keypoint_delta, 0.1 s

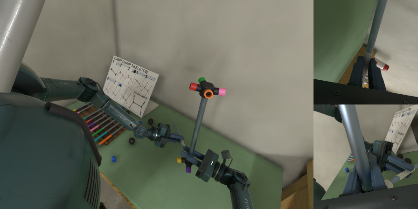R 161 517 360, -82 0 58, 58 1 82, 18. L 167 585 478, 97 24 2, 22 -94 26, 11. Base. Camera 677, 5 61 79, 100 -8 0

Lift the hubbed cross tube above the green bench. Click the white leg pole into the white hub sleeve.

R500500500510499515489499485 L500498490498510497503490503 B500500500
